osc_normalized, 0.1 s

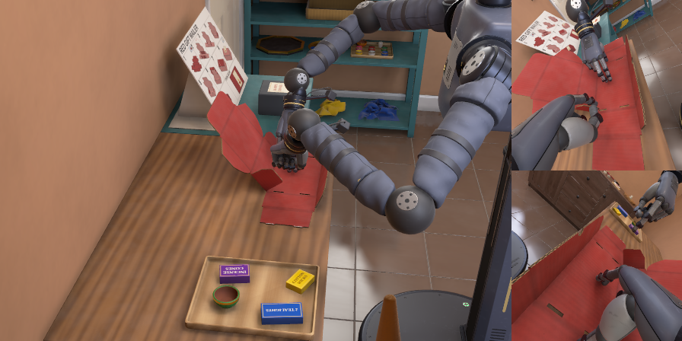R 497 -107 815, 6 3 -100, -5 100 2, 96, tips 15 -10 123, 23 105 125, 6 104 125, -10 40 66, -22 39 60. L 472 147 904, -3 2 -100, -42 91 3, 0, tips 33 -78 95, 29 -110 121, 5 -40 64, -10 -37 59, -22 -38 55. Base. Camera 361 1552 1763, 13 -85 -51, -99 -15 0

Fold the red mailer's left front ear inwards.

[0.000, 0.000, 0.000, 0.000, 0.000, 0.000, -0.75, 0.000, 0.000, 0.000, 0.000, 0.000, 0.000, 0.000, 0.000, 0.000, 0.000, 0.000, 0.000, 0.000, 0.000, 0.000, -0.065, 0.048, -0.015, -0.026, -0.140, -0.128, 1.00, 0.000, 0.000, 0.000, 0.000, 0.000, 0.000, 0.000, 0.000, 0.000, 0.000, 0.000, 0.000, 0.000, 0.000, 0.000, 0.000, 0.000, 0.000]
